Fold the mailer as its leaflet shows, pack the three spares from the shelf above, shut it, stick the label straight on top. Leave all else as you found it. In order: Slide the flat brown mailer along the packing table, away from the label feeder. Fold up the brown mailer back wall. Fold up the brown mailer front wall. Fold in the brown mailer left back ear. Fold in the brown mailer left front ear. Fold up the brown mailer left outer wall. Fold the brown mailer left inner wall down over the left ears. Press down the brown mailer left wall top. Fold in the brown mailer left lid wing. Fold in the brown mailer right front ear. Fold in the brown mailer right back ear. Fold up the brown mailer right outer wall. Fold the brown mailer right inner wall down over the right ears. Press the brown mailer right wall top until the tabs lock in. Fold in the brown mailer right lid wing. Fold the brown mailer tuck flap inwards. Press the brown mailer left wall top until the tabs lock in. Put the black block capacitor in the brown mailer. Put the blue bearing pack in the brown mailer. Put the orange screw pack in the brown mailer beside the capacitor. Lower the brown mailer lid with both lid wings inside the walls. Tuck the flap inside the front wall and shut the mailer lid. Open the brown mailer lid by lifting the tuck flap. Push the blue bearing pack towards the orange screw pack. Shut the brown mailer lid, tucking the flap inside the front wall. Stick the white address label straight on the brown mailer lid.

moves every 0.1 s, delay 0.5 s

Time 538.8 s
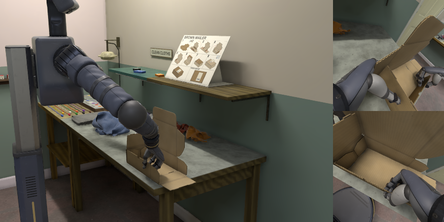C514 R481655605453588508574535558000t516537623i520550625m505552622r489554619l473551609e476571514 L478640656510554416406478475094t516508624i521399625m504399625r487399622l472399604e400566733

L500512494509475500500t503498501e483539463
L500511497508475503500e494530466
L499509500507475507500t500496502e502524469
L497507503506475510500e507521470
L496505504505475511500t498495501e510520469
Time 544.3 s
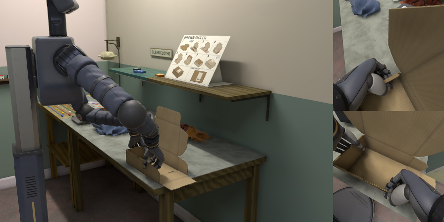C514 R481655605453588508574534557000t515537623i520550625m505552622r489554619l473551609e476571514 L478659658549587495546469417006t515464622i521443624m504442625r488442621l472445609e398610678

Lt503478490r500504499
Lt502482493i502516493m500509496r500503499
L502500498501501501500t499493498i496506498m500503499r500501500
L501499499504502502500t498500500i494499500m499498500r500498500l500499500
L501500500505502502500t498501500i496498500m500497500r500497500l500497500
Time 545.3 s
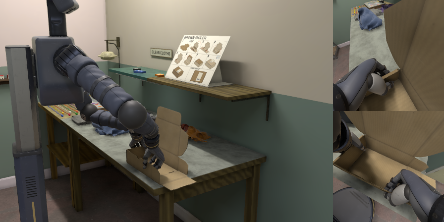C514 R481655605453588508574534558000t515537623i520550625m505552622r489554619l473551609e476571514 L478659658542590510546488412008t516465623i519442626m504442625r488443621l472446609e404609674

L502498502518512503500t500504499i501494500m500494500r500495501l501492500e501501493
L502497501520513502500t500506500i502494500m500494500r500493501l500492500e495504488
L502497499521514502500t500506501l500492500e495504489
L503498500520514501500t500505501i503497500l499493500
L501501500515513496500t500500501i502499501e492503500
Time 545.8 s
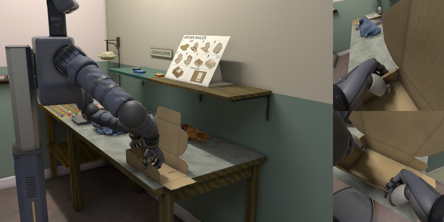C514 R481655605453588508574534558000t515537623i520550625m505552622r489554619l473551609e476571514 L478659660540589521538504408017t515471623i516439625m504438625r488439621l472441609e407608673

L500504501510511491500t500497501i502499501r500499500l500497500e485506501
L498507500505507491500e485506500
L498509501502504492500e488505499
L497513502501503492500
L497515503502502491500
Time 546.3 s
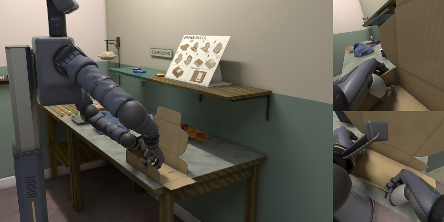C514 R481655605453588508574534558000t515537623i520550625m505552622r489554619l473551609e476571514 L480657660548578540515538409030t515478624i520433625m504432625r488432622l472430609e404609670

L497515504504501492500
hold
hold
hold
L497515505508501490500
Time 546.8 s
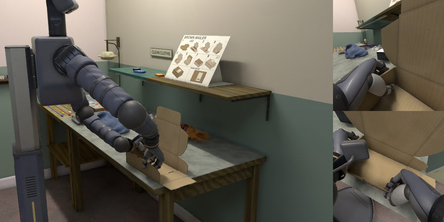C514 R481655605453588508574534558000t515537623i520550625m505552622r489554619l473551609e476571514 L480657660558573536511537408027t515474625i521432626m504432625r488431622l472430609e399611671

L496516505508502488500
L495519506508502487500
L495521507509502486500
L494521508
Ll501500500
R502501502500500500500 L503501501500500500500t500499500i500501500r500501500l501501500
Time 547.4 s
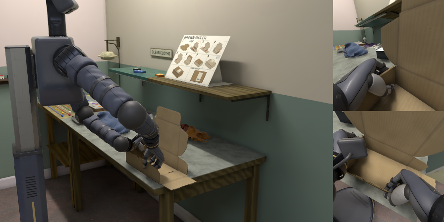C514 R481655605453588508574534558000t515537623i520550625m505552622r489554619l473551609e476571514 L480657659559573534510535407027t515474625i521432626m504432625r488431622l472430609e398611672

hold
L505499503
R500502499
R499502499499500501500 L499500500
hold
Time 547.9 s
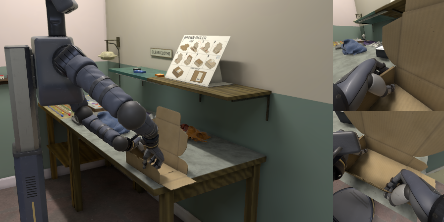C514 R481655605453588509574534558000t515537623i520550625m505552622r489554619l473551609e476571514 L479658659558576530510530405027t515474625i521432626m504432625r488431622l472430609e397612673

R500503501 L499499501502499499500t500503500i500497500m500497500r500497500l500497500
R500505501 L495491501505496504500
R500507500 L493484501507495507500t500505500i500495500m500496500r500495500l500495500
R500509499 L494483501503501506500m500497500l500496500
R499510499 L495486501498508504500t500504500i500496500m500496500r500496500l500496500
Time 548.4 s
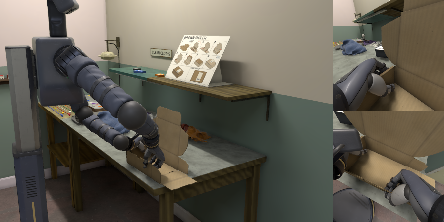C514 R482655605454588509575533558000t515538623i520550625m505553623r489554619l473551609e476571514 L481657659560574530510531405026t515473625i521433626m504432625r488432622l472430609e397612672

R499510499 L495487501496511502500t500504500i500497500m500496500r500496500l500496500
L495486500496511502500t500504500i500496500m500496500r500496500l500496500
L495486499496511503500t500504500i500496500m500496500r500496500l500496500
L493485502496511502500
L486481511494510502500
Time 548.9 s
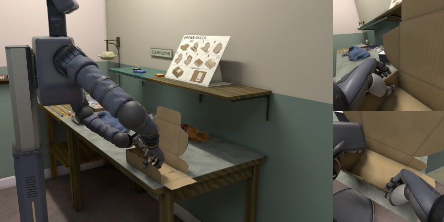C514 R482655606454588510575533558000t515537623i520550625m505552622r489554619l473551609e476571514 L477651659554577535508537407035t515478625i521428626m504428625r488427622l472425609e396611675

L483479520492509502500t500501500
L495482525492505501500
L511489525494501500500
L526495523495497500500
L529499514497494499500e518498497
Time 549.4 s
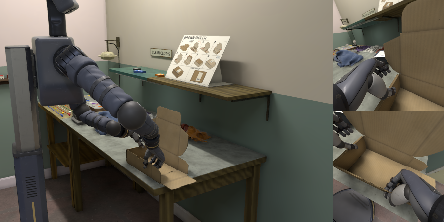C514 R482655606454588510575533558000t515537623i520549624m505552622r489554619l473551609e476571514 L473642659556581517487529405046t515484625i521423626m504422625r488422622l472420609e388610689

L517498492498491498500e520504480
L502498473499490498500e513511466
L489500468500491499500e499515459
L483501471501493500500e492513466
L484503474502498500500
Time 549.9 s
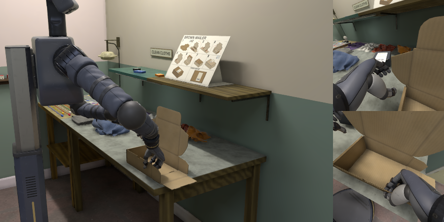C514 R482655606454588510575533558000t515537623i520549624m505552622r489554619l473551609e476571514 L477635671556583505483518403047t515484625i521422626m504422625r488422622l472420609e388607698

L488503478504505499500i500502499
L493501485507514499500i501504499e489500506
L498498491510521500500e484498515
L501496495510524499500i501506500
L503495498508524498500
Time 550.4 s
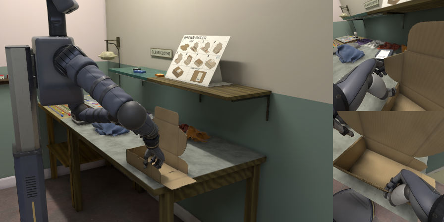C514 R482655606454588510575533558000t515537623i520549624m505551622r489554619l473551609e476571514 L473635659556581513498517402048t515484625i521420626m504422625r488422622l472420609e388612681

L506495501506524498500i500505500
L507496501505525499500
L509496502504526499500e499479542
L511496502503526500500e502476542
L514496501502525500500e504474538
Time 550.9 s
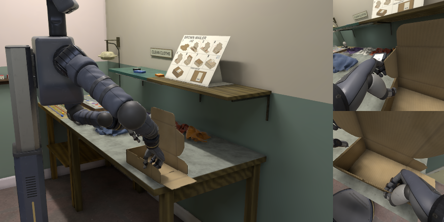C514 R482655606454588510575533558000t515537623i520549624m505552622r489554619l473551609e476571514 L471634653561579506469532410048t515484625i521421625m504422625r488422622l472420609e382610691

L519497500501522500500i501501500
L527499499500513501500
L524499495
L499494484501501501500i501498500
L473490474503500502500i501497500e497508491
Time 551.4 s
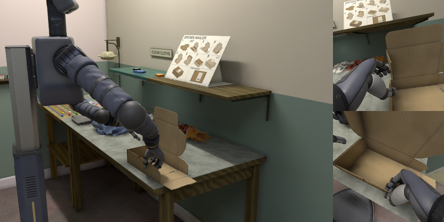C514 R482655606454588510575533558000t515537623i520549624m505551622r489554619l473551609e476571514 L475632653560578484433539437046t515484625i520424625m504422625r488422622l472420609e382599712

L463491469504500503500i501496500e495511488
L468496471502501506500t500498499i500499500r500503500l500503500
L481506477498502512500t501490499i499505500m500502500
L492513483495503516500t500499500i499500500m500501500r500501500l500501500
L497518486495503518500t500497500i499504500m500505500r500503500l500503500
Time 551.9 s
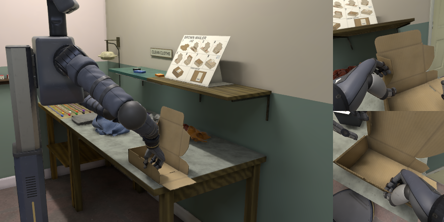C514 R482655606454588510575533558000t516537623i520550624m505551622r489554619l473551609e476571514 L480629648556579475423538449046t515484625i521425625m504422625r488422622l472420609e386598712

L497520485494503519500t500498500i500504500m500505500r500505500l500505500e515501493
L497520485494503519500i500504500e516500493
L498517487495503516500t500498500i500501500m500501500e513500494
L499510492497502509500t501488498i500505499m500503499
Lt500501500i500499500m501500500
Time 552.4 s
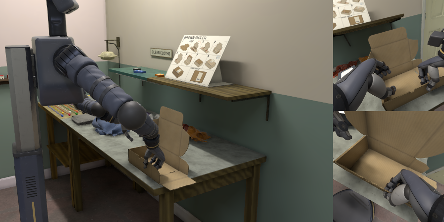C514 R482655606454588510575532558000t516537623i520550624m505551622r489554619l473551609e476571514 L467631635539588472415522452040t515479624i521425625m504423625r488424622l472422609e388602706

Lt500490498i500506499m500504499
Lt499505501i500499501m500501501
hold
hold
hold
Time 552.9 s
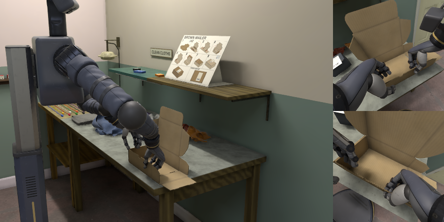C514 R482655606454588510575532558000t516537623i520550624m505551622r489554619l473551609e476571514 L464639628514592464411496455028t516473624i521431625m504429625r488429622l472427609e393602704

L502501501
hold
hold
L505513501498501503500t500499500i500502500m500502500r500502500l501502500
L510527502497503504500t500495500i500506500m500506500r500505500l500505500
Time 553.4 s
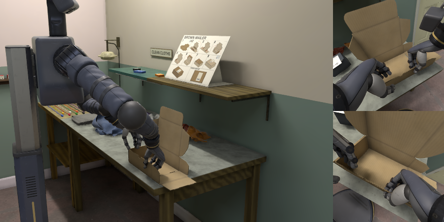C514 R482655606454588510575532558000t516537623i520550624m505551622r489554619l473551609e476571514 L464639628514592464411496455031t515476624i521430626m504430626r488429622l472427609e393602704

L509533500498503503500r500505500
L506530497i500506500m500506500r500505500l500505500e501503494
L502519496t500496500i500506500m500506500r500505500l500506500e502503495
Lt500496500i500506500m500506500r500505500l500506500
Lt500496500i500506500m500506500r500505500l500506500
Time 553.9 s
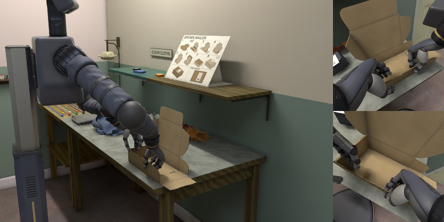C514 R482655606454588510575532558000t516537623i520550624m505551622r489554619l473551609e476571514 L466645629511592462410492457028t515475624i521432626m504432626r488431622l472429609e393602704

L501500500t500496500i500506500m500506500r500506500l501506500
Lt500496500i500506499m500506499r500506500l501506500
Lt500496500i500505499m500506499r500506500l500506500
Lt500496500i500501499r500506500l500506500
Rt503524490i500487494m500498499 Lt500496500m500503500r500505500
